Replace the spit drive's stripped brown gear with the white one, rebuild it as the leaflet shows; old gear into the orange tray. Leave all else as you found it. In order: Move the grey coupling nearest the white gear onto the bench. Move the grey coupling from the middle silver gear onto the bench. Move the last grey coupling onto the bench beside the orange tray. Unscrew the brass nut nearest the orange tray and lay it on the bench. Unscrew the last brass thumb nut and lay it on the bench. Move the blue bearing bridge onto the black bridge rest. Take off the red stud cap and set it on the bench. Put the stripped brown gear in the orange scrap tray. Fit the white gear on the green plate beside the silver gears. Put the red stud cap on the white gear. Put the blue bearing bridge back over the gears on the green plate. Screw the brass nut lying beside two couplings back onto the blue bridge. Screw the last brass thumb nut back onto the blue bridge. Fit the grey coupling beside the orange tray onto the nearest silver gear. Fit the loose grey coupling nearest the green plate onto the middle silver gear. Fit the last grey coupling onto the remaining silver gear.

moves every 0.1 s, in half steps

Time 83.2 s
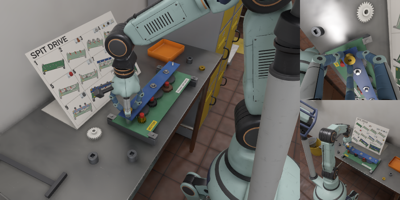C542 R484635384500600500500500600037t500474646i523514647m477514647e558532369

R500500500500618500500
R500500500502616500500
R500500500502618500500t500504500i496497500m504497500
R500500500502618501500
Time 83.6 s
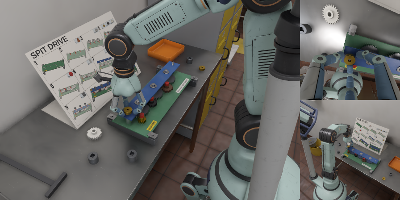C542 R484635384500600500578500563033t500476646i521513647m479512647e558532369

R500500500502610501500t500504501i496497500m504497500
R500500500500566500500t500504501i495497500m504497500
R500500500500524500500t500505500m504498500
Rt500501500i499500500m501500500
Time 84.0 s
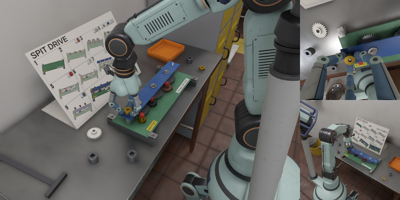C542 R484635384500600500596500527026t500480647i518510647m482511647e558532368

R500500500500500500500t500506497i492496496m509495496
R500500500500492500500t500512494i484491491m516490491
R500500500500450500500t500517491i479488487m521487487
R500498500500406500500t500516492i480489488
